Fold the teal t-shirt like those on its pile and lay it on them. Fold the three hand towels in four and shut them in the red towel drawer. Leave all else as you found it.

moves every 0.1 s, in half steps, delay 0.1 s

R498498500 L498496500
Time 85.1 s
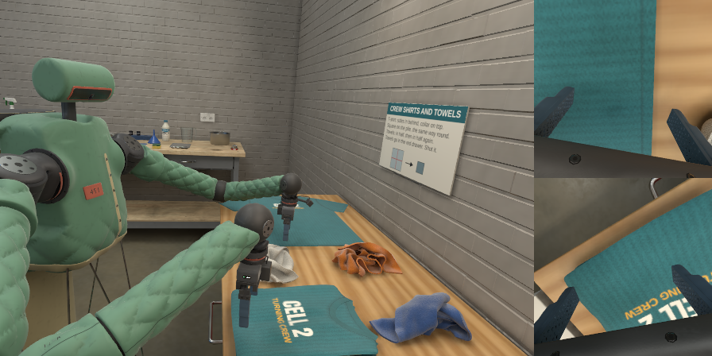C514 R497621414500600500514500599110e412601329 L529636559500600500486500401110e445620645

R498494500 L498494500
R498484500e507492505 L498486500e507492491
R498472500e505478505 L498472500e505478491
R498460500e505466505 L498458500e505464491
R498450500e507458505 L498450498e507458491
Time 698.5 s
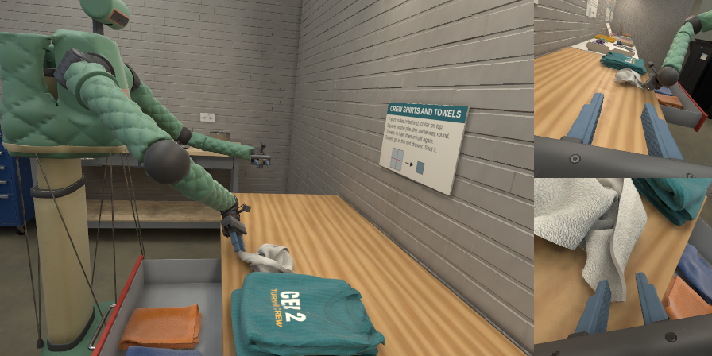C514 R485638517532558425452442434031e435543453 L500588671517507402402500482046e368566754

hold
hold
R498496500
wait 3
R498498498500500500491
hold
hold
R500498500
hold
hold
R498498498
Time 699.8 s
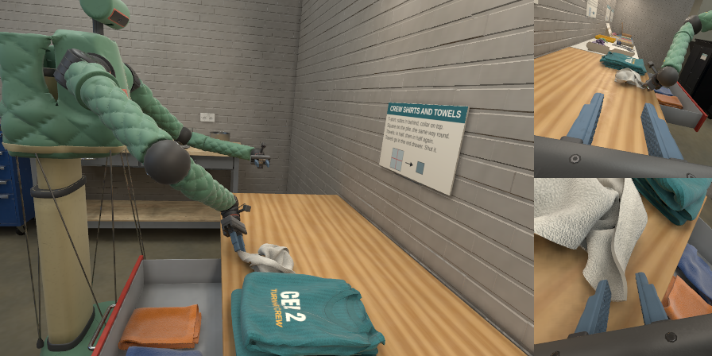C514 R485638517532558425452442434024e435543453 L500588671517507402402500482046e368566754

hold
R498498498502500500491
hold
hold
hold
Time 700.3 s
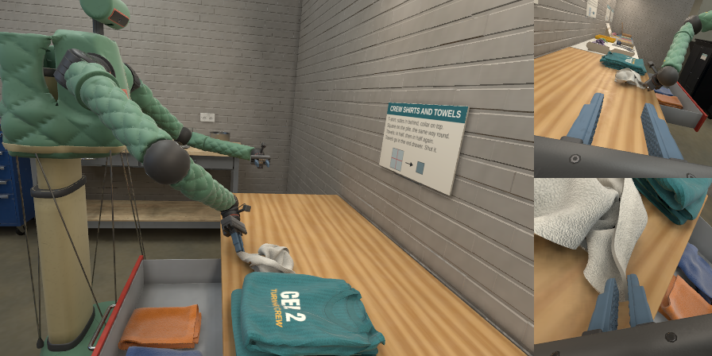C514 R485638517532559426452443434013e435543453 L500588671517507402402500482046e368566754

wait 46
R498498500500500498494
R500498500500500498494
R500500500500500500494
hold
R498498498500500500505
hold
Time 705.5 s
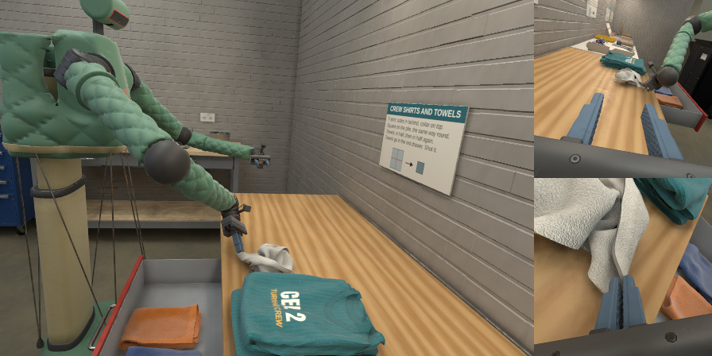C514 R485638518532558425451443434004e435543453 L500588671517507402402500482046e368566754

R498498500500500500495
hold
hold
hold
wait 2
R498480502511502502500
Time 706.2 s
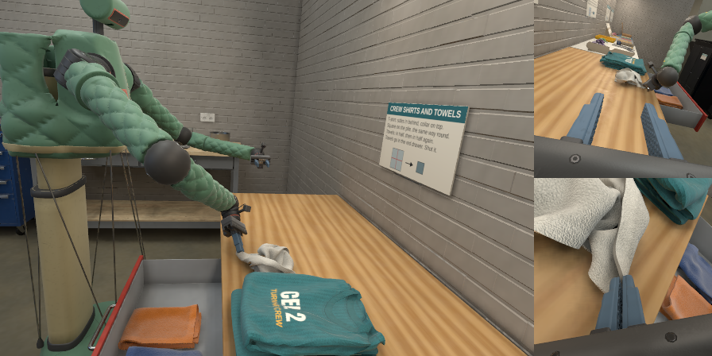C514 R485639518532558425451443434002e435543454 L500588671517507402402500482046e368566754

R499464506519502507500
R501452506526502510500
R501452506524502510500
R503448506526502510500
R505446505526502508500e491464471
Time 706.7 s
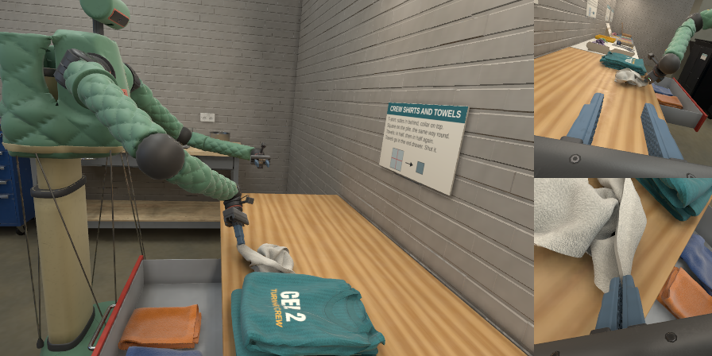C514 R485630519527571435454450427002e432538447 L500588671517507402402500482046e368566754

R509440503528504510500
R511434504528504512500
R516432501528502512500
R520424501530502509500
R520422501530502511500
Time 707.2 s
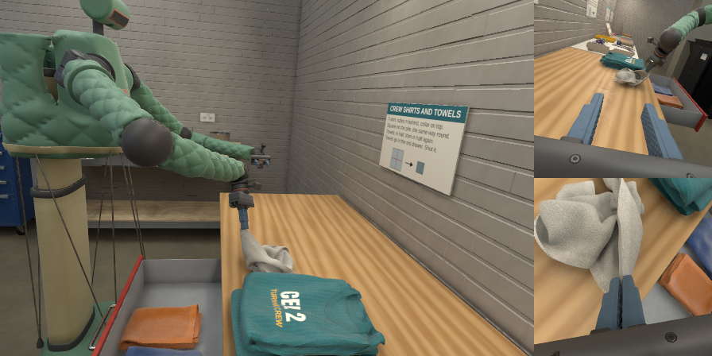C514 R488615520519586453456465417002e427528437 L500588671517507402402500482046e368566754

R521420503530504511500
R523416504528504510500
R521412507526502510500
R521410507524502508500e498466490
R521404507526502508500
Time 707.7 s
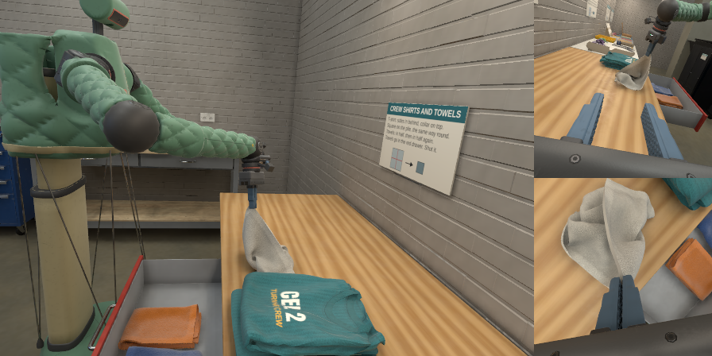C514 R494594521509597476456482412002e422518429 L500588671517507402402500482046e368566754

R521404507526502510500
R522402509524502508500
R522402511517502503500
R522402511510504500500
R520402513506504499500
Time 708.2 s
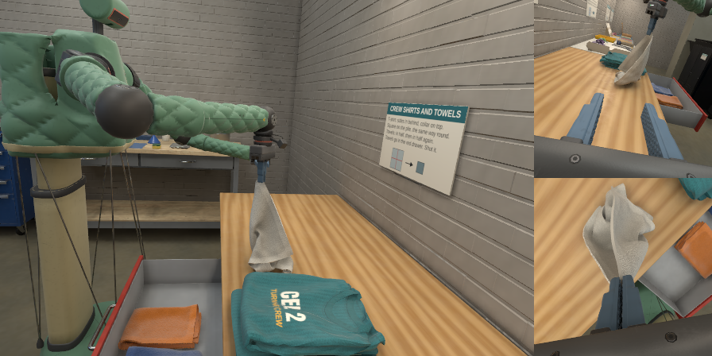C514 R500569523502600496455497411002e421510426 L500588671517507402402500482046e368566754

R519398515504504497500e527474516
R519402519505502495500e529472520
R518406521505502495500e532474523
R516404524503504495500
R516406524
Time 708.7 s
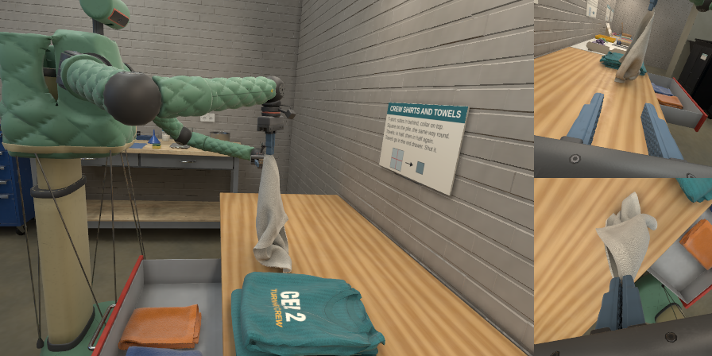C514 R506545527505600501453503412002e425502428 L500588671517507402402500482046e368566754

R515410528502504498500
R513416532501504496500
R512420535
R512428535501502496500
R511434531
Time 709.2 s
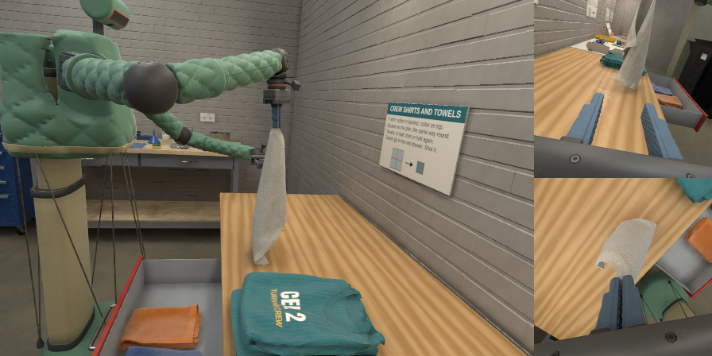C514 R510523535507600501450505413002e433496435 L500588671517507402402500482046e368566754

R507442529500502498500e536478537
R506448527
R507452529502502498500
R506456527
R504460528502502498500
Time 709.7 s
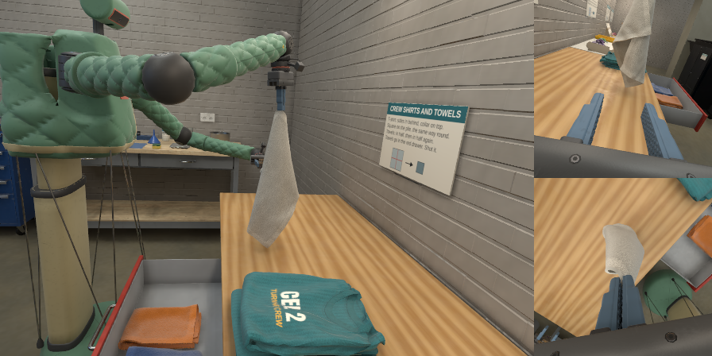C514 R513508543509600501449506414002e440491442 L500588671517507402402500482046e368566754

R502466528e525472530 Le515506490
R502472526e521458527
R500482514e513474516
hold
R496496499
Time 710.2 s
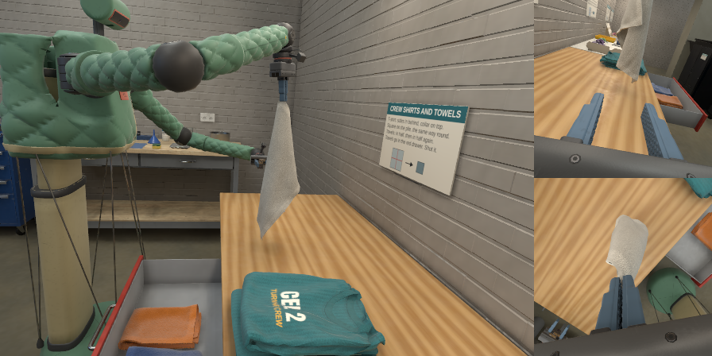C514 R515501549510600501448506415002e444483446 L500588671517507402402500482046e368566754

hold
hold
hold
hold
hold
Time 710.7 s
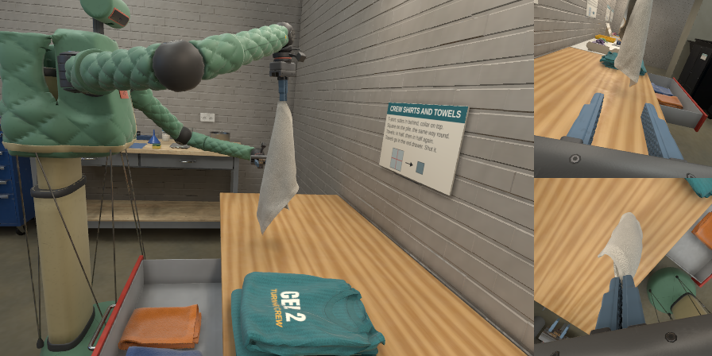C514 R515501549510600502448507415002e444483446 L500588671517507402402500482046e368565754

hold
hold
R498498498
hold
hold
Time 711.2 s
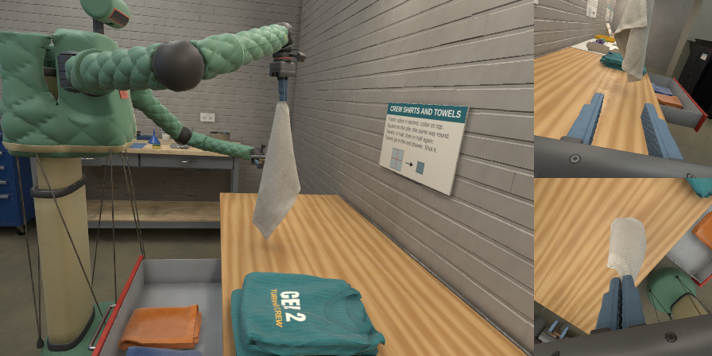C514 R515501549510599502448507415002e444483446 L500588671517507402402500482046e368565754

hold
hold
hold
hold
hold
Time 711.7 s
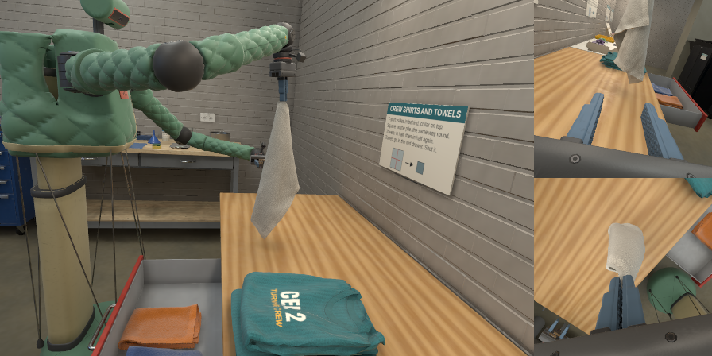C514 R515501549510599502448507415002e444483446 L500588671517507402402500482046e368565754

hold
hold
hold
hold
hold
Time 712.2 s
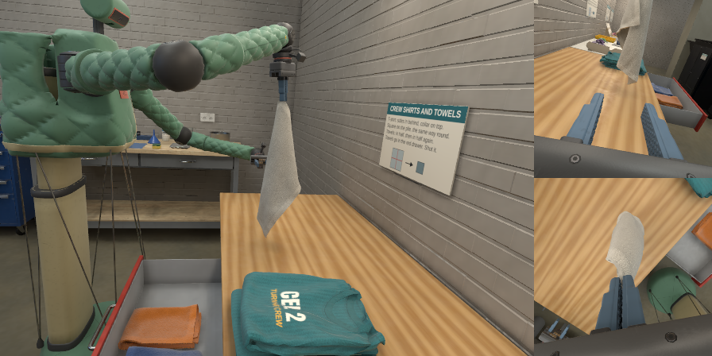C514 R515501549510599502448507415002e444483446 L500588671517507402402500482046e368565754

hold
hold
hold
hold
hold
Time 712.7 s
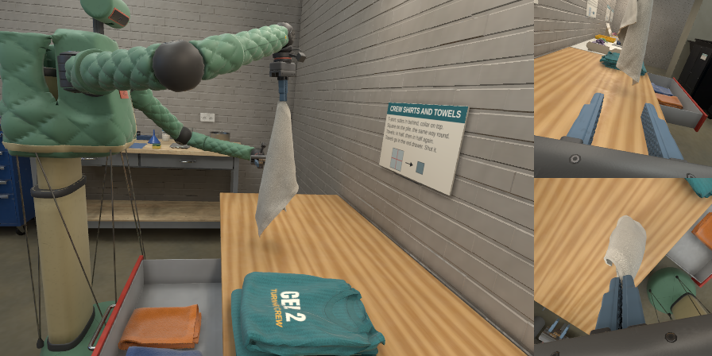C514 R515501549510599502448507415002e444483446 L500588671517507402402500482046e368565754

hold
hold
hold
hold
hold
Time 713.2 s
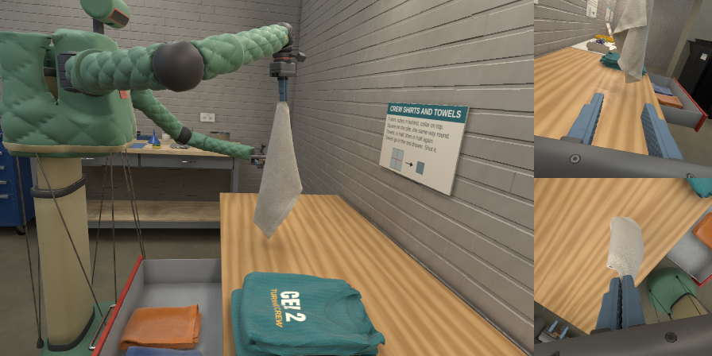C514 R515501549510599502448507415002e444483446 L500588671517507402402500482046e368565754

hold
hold
hold
hold
hold
